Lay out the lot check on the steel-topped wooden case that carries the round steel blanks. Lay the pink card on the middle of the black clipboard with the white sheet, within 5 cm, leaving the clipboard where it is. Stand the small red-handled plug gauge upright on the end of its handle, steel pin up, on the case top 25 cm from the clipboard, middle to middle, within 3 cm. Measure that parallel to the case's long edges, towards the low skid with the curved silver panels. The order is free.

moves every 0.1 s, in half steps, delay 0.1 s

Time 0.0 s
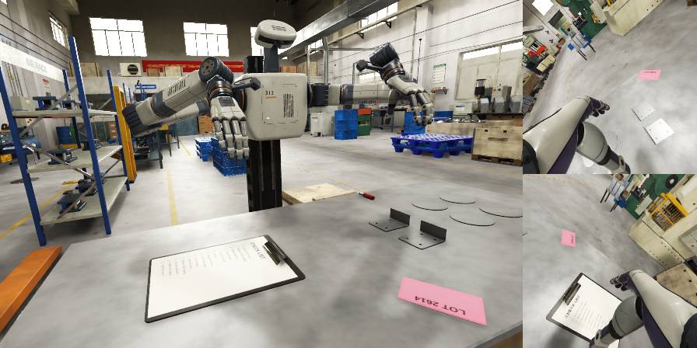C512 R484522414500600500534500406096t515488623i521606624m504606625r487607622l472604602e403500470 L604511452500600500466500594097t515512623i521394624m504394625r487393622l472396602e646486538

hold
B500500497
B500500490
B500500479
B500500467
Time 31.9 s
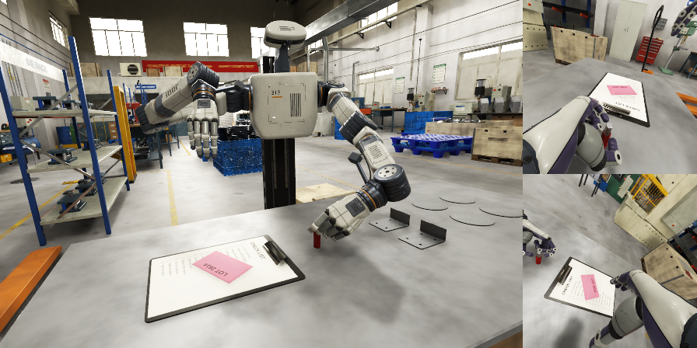C512 R466522428500600500514500401096t515488623i521606624m504606625r487607622l472604602e399499500 L530573410439566543560504580019t516476607i517430608m506456572r490461562l478459555e582517484

Lr500500502
Lm500500501r500499503l501502503
L500496500t500507500i499493500
L500484500t499508500l500500501
L503468500t500506500l500500501
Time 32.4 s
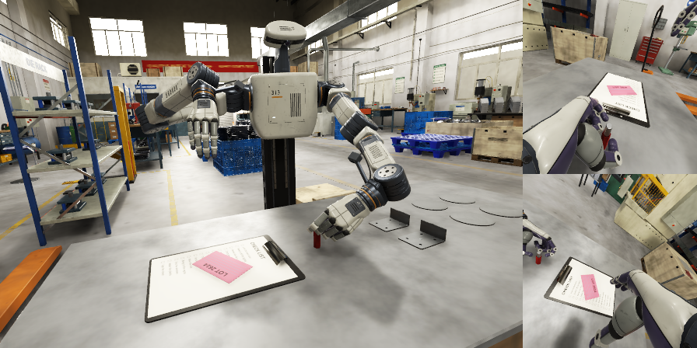C512 R466522428500600500514500401096t515488623i521606624m504606625r487607622l472604602e399499500 L530573410439566543560504580024t516480607i516426608m506456574r490460566l479461559e582517484

L503450500
L510436499
L530428500
L552424498t499505506i499493509
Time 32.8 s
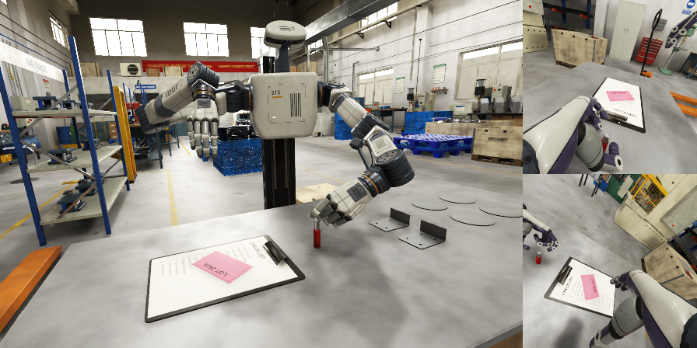C512 R466522428500600500514500401096t515488623i521606624m504606625r487607622l472604602e399499500 L533560410439567543560504580030t516484607i516423608m506456574r490460566l479461560e596518486

L571428498t499509514i499489517
L575436496t497512516
L571446498t499508510e547472504
L557460500t501504504i501498502e535474503
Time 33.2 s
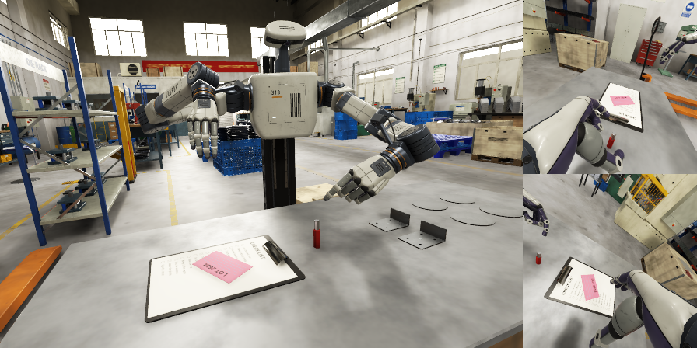C512 R466522428500600500514500401096t515488623i521606624m504606625r487607622l472604602e399499500 L545549410439567542560504580047t514495622i515411624m506456574r490460566l479461560e605515487

L533476500t503501501i500498501
hold
Lt500501500
Lt498501500
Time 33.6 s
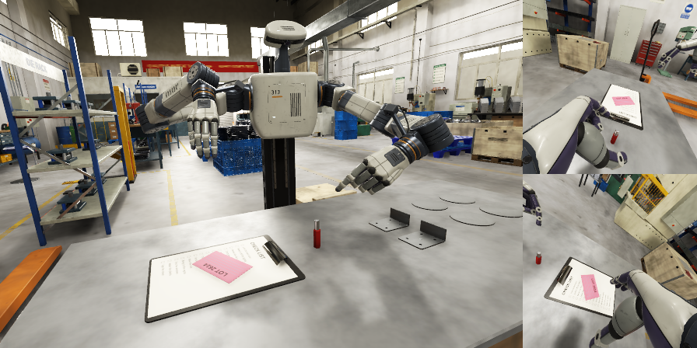C512 R466522428500600500514500401096t515488623i521606624m504606625r487607622l472604602e399499500 L551544410439566543560504580050t517497624i515409626m506456574r490460566l479461560e610512488

hold
Lt499500500
hold
hold
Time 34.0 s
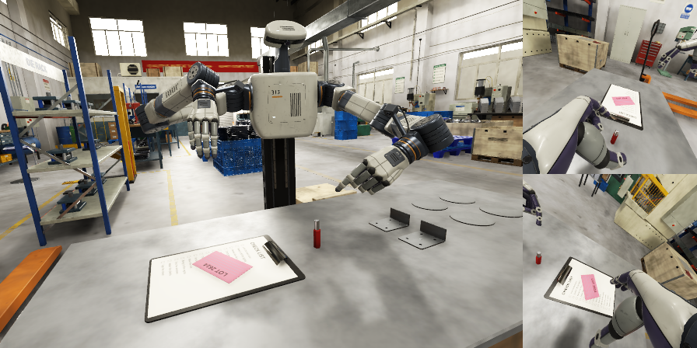C512 R466522428500600500514500401096t515488623i521606624m504606625r487607622l472604602e399499500 L551544410439566543560504580050t515497624i515409626m506456574r490460566l479461560e609512488

hold
hold
hold
hold
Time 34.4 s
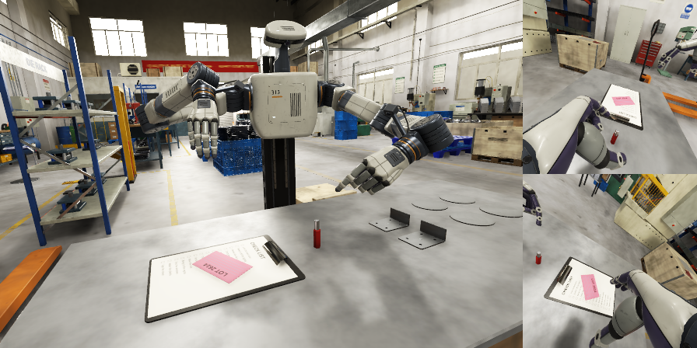C512 R466522428500600500514500401096t515488623i521606624m504606625r487607622l472604602e399499500 L551545410439566543560504580050t515497624i515409626m506456574r490460566l479461560e609512488

done
